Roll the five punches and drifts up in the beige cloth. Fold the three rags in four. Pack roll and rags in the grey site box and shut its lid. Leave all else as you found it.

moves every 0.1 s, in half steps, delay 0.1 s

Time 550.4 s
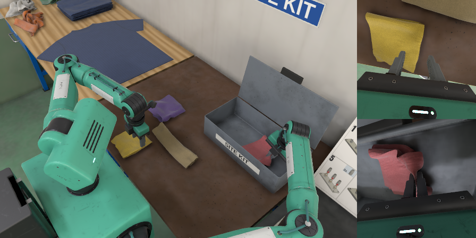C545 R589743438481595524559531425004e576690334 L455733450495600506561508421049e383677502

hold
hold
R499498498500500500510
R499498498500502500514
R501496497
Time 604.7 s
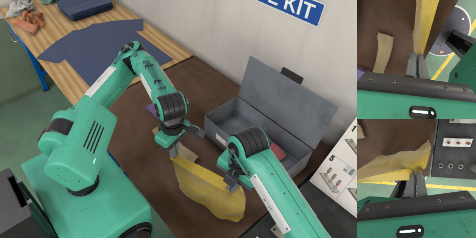C545 R534683364494599508574510434003e573654277 L493689399500600500434500425003e455650482

R465462488501520504500 L491464514500522500500e473466502
R473470491501516502500 L491474510503516501500e481474501
R483480494501510502500 L492484507503510501500
R492490497 L495492504500506500500
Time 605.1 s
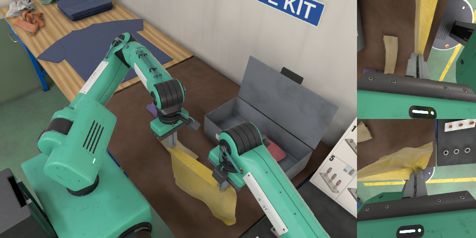C545 R527674361492599510563513424003e571649276 L492682402500600500423500437003e450644483

R497496499498502501500
L496500501
hold
hold
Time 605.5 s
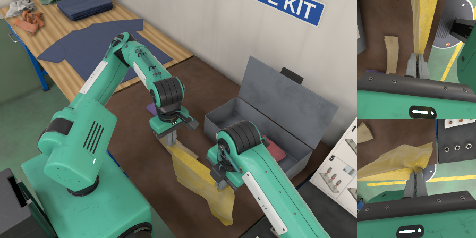C545 R526673360491599510561514422003e570648276 L492681402500600500421500439003e450644483

hold
hold
hold
hold
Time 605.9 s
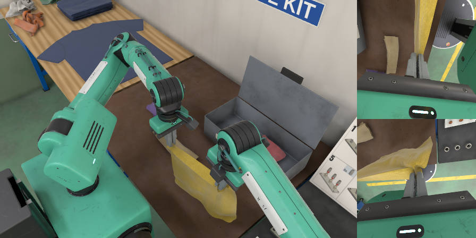C545 R526673360491599510561514422003e570648276 L492680402500600500421500439003e450644483

hold
hold
hold
hold
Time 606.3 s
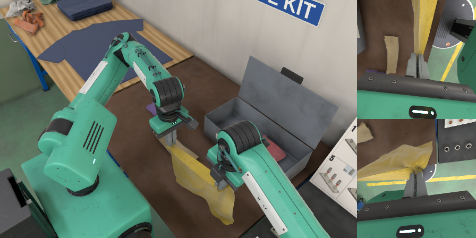C545 R526673360491599510561514422003e570648276 L492680402500600500421500439003e450644483

hold
hold
hold
hold
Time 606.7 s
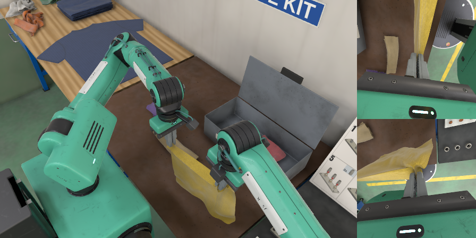C545 R526673360491599510561514422003e570648276 L492680402500600500421500439003e450644483

hold
hold
hold
hold
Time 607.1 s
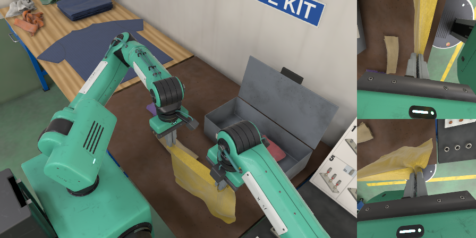C545 R526673360491599510561514422003e570648276 L492680402500600500421500439003e450644483

hold
hold
hold
hold
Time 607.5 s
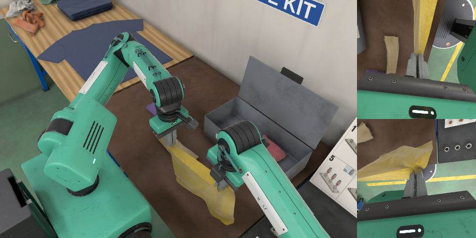C545 R526673360491599510561514422003e570648276 L492680402500600500421500439003e450644483

hold
hold
hold
hold
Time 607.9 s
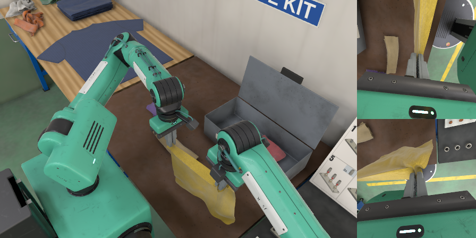C545 R526673360491599510561514422003e570648276 L492680402500600500421500439003e450644483

hold
hold
hold
R494504496 L491504495
R486508491 L485508489
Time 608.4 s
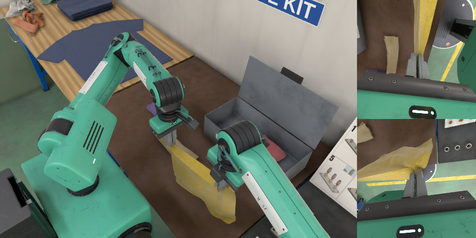C545 R526673360491599510561514422003e570648276 L492680402500600500421500439003e450644483

R480512487 L479512485
R479516485 L478516483
R483518490 L483518485
R491516495 L491518493
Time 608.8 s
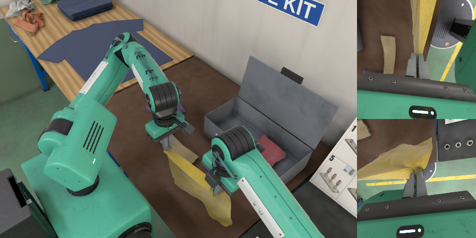C545 R522676357491599510561514422003e570649274 L488684399500600500421500439003e451644482

R504514505 L503516503
R511516513 L513514512
R521516520 L521514520
R524514523 L524514523
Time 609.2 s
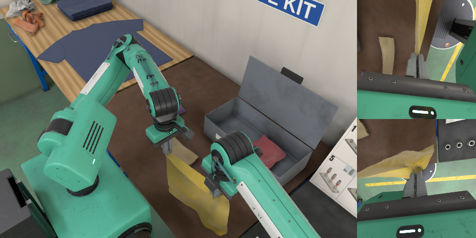C545 R524680359491599510561513422003e571652275 L490687400500600500421500439003e451647484

R527514524e506508509 L525516525
R527516524e506508504 L527516524
R527518524e507512508 L527518526
R529520525e508514514 L530518527
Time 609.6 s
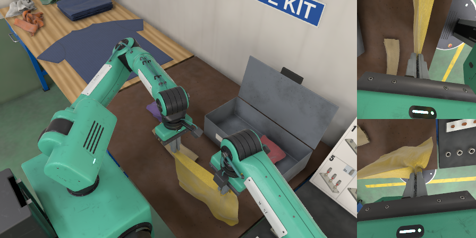C545 R530683363491599510561514422003e572653277 L495691405500600500421500439003e451650485

R533520528e508512514 L532520526
R535522529 L533522528
R533524530 L533524530
R533524530 L535524529
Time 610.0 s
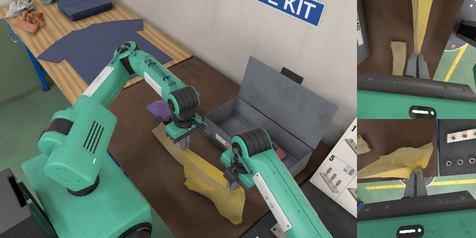C545 R538689370491599510561513422003e574657280 L504696411500600500421500439003e452656487

R533524528 L533524530
R532524526 L533524528e501516504
R533526528 L533526528e503514501
R533528528 L533526528
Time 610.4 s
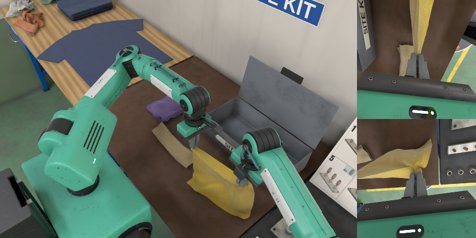C545 R545694376491599510561513422003e576659283 L512702417500600500421500439003e452660487

R533528528 L533528528
R532528526e506510515 L530530527
R526530522e505510513 L527530524
R521530520e505512513 L523528521
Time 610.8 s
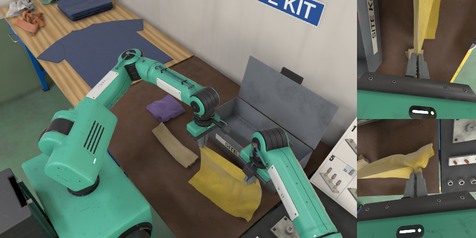C545 R554702383491599510561514422003e577663287 L520709424500600500421500439003e453665488

R523532519 L523532519
R521532520 L520534518
R520534518 L520536518
R517536515 L517536515
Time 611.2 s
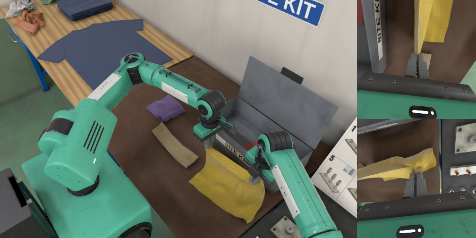C545 R559709387491599510561513422003e578665290 L525716428500600500421500439003e454668488

R516534513 L514532514
R513530512 L513528512
R508522510 L510520509
R504510505 L504514505
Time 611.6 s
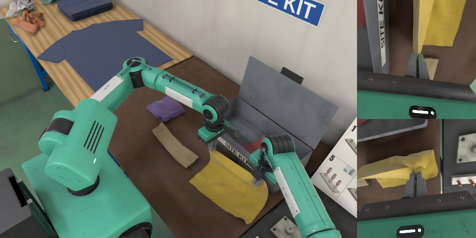C545 R563717390491599510561513422003e579669292 L529724431500600500421500439003e455673488

R501504502 L499506503
hold
hold
hold
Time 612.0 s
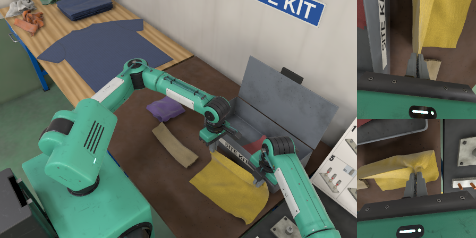C545 R564719390491599510561513422003e579670292 L530726432500600500421500439003e455674488

hold
R491504493 L490502491
R482510486 L482504481
R475518480 L475508474
R471524475e497506482 L470512469e501504502
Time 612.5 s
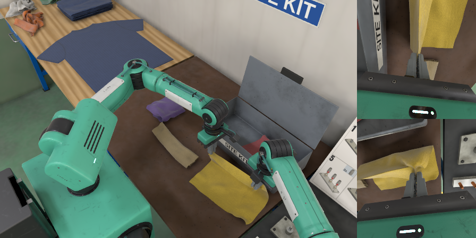C545 R562721388491599510561513422003e579670291 L528727429500600500421500439003e455674488

R470530473e498508479 L467520466e503504497
R471534475e498512484 L467524466
R471538475 L465528466
R473542476 L466532468
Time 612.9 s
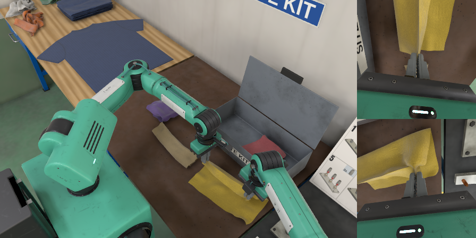C545 R556728383491599510561513422003e578672286 L521732421500600501421501439003e455676488

R477540479 L473534474
R478538483 L477536479
R483538485 L480534482
R484536487 L483532483
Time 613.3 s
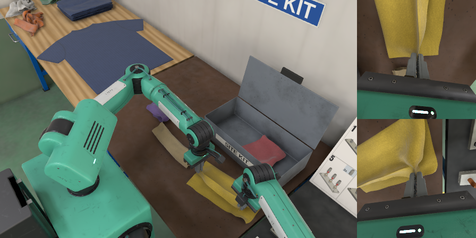C545 R551739378491599510561513422003e578677282 L514741415500600501421500439003e456682488

R487528490 L487526488
R491518493 L490518491
R495508498 L494508496
hold
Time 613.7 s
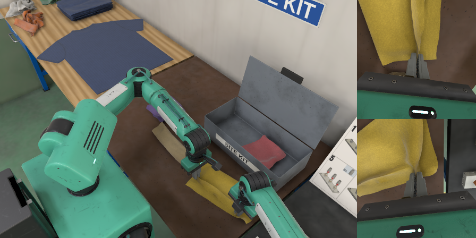C545 R549743377491599510561514422003e577680281 L513745413500600500421500439003e456684487

hold
hold
hold
R497500499 L493504498
R499500496502500499500 L490506495
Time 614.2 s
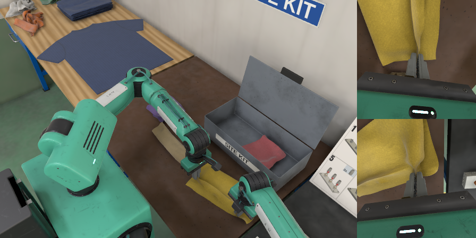C545 R549744377491599510561513422003e577680282 L513745413500600500421500439003e456684487

R499502496 L487506494
R499500496 L488504492498498501500
R497500497 L489500494
R497500499500500500504 L492498497500500500504
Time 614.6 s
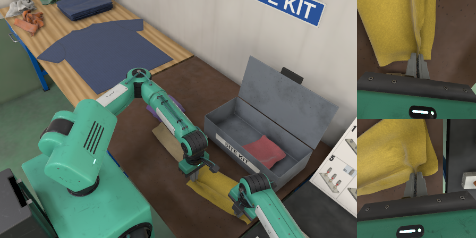C545 R549744376491599511561514422003e577680280 L511746412500600500421500438003e456685487

L494498496
R499498498500500500509 L494500496500500500509
R501496497 L492498497
R501496497499500498510 L492498497500500500510
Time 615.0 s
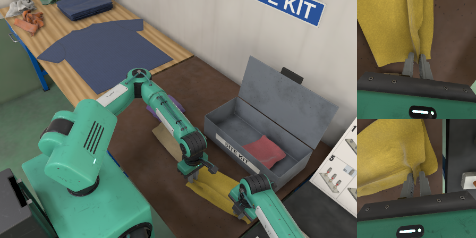C545 R549744375491599511561514422013e577680280 L510746411500600500421500438013e456685487

R500496496 L491498495
R500498496500500500505 L491498495500500500505
R502498495 L491496493
R504494494 L491494493e502494499
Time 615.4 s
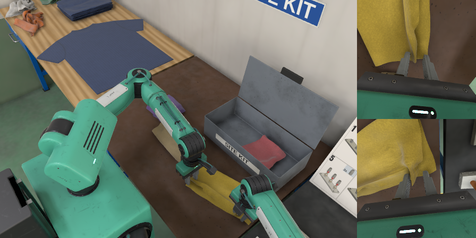C545 R550744375491599511561514422028e577680279 L508746410500600500421500438028e456685487

R508484493499500498500 L488486492e502486499
R510476492497500497500 L487476490
R508474493497500497500 L487472490
R506474493497500497503 L488474492500500500503
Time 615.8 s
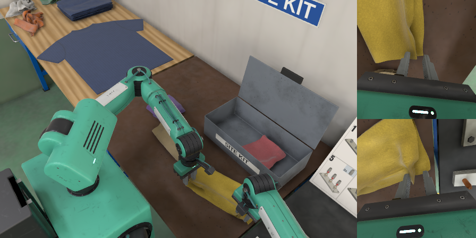C545 R552740373492599510561512422028e576679277 L506742408500600500421500438028e457683487

R503484497 L494484496
R499494498 L497494499
hold
hold
hold
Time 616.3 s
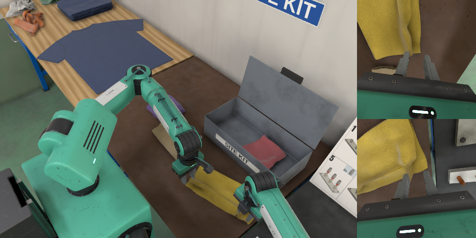C545 R553738372493599508561511422031e576677276 L505740407500600500421500438031e457681487

hold
R499494503 L499494498502498499500
R500490506499498498503 L499490498501492497503
R501484508497498499500 L500482496502486495500
R501478513498498501505 L502476493505480491500
R501474514498496501500e504482522 L503472490507476491500
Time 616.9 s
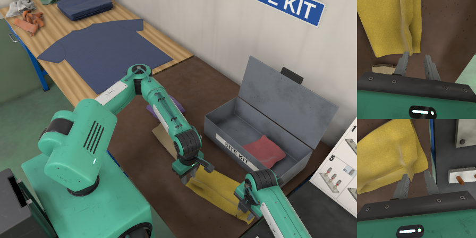C545 R554736373494600507562510422034e576677278 L506738406502600501425502434034e458679486

R502472516496496500503 L502470488506472489506
R504470520496496500500 L504468488504470488500
R502472521496494500504 L504468488504468488503
R501474519496494500500 L506470487505466485500
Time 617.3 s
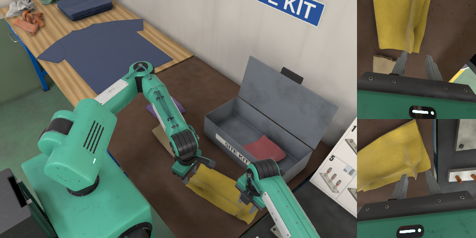C545 R555730377493600505564508424039e578673283 L507731404509599507441511420040e461674484

R499478520497496499500 L507474486505466485500
R498482518497496499500 L506482487503470486500
R498486516498496501504 L506488487501472487504
R496494517498496501500 L508494488499472487500
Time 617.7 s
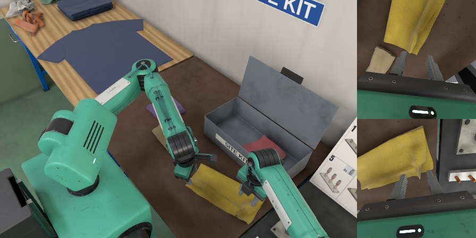C545 R555726381493600502567506426043e579671289 L509726401517598514465519408043e465670480

R496498517497496499500 L508496488499472487500
R493498516497496499500 L511498489501472487500e519492482
R492498518497496499503 L513500489501472487503e520490479
R490498519497496499500 L515498488501472487500
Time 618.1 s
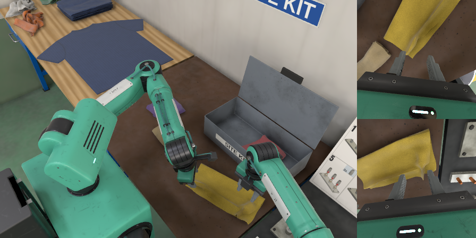C545 R555725385493600500570505428047e579670294 L511725398523596518488522403047e469668476

R488498520497496499500 L516498487499470487500
R489498521498496501500 L518500486499468486500
R489498521498496501503 L518502486500468485504
R488498520497496499500 L518500486500470485500
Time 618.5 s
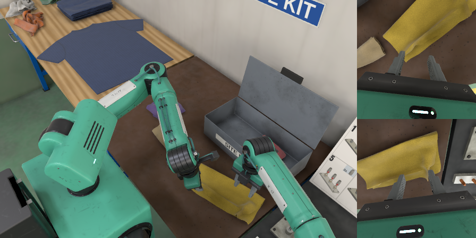C545 R553725389493600497572503430050e580670300 L515725395527593524513522403050e474668471

R487498520497496499500 L518498486500472485500
R487498522498496501500e499492530 L521498487499472486500e519480473
R487498522498496501503 L521500487498472484500e518466469
R487498520499496498500 L518500486500472483500e519478471
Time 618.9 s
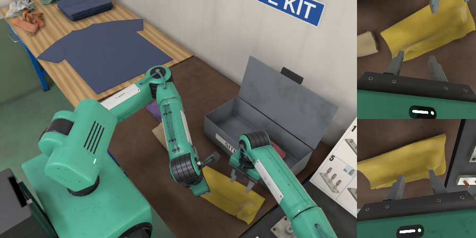C545 R551725394493600495574502433053e580669307 L520726392531590531537519409054e480666464

R487500520499496498500 L519500488499474486504e518494474
R488498520 L519498488499476486500e516498476
R488498520498498501500 L518498491499478486500e514488475
R488498518498496501500 L515500490499480486500e513490478
